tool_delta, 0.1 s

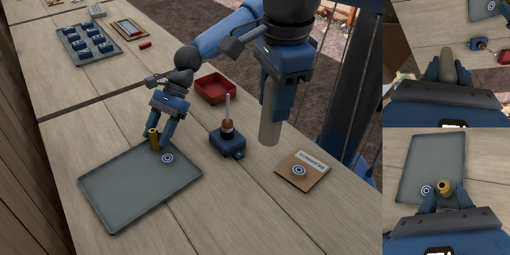R -133 550 574, -44 71 -55, -78 0 62, 47. L 118 317 395, 0 100 1, -23 -1 97, 37. Base. Camera 591, -5 67 74, 100 7 0

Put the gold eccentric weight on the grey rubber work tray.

R502499497 L499500498500500500490 B500500500
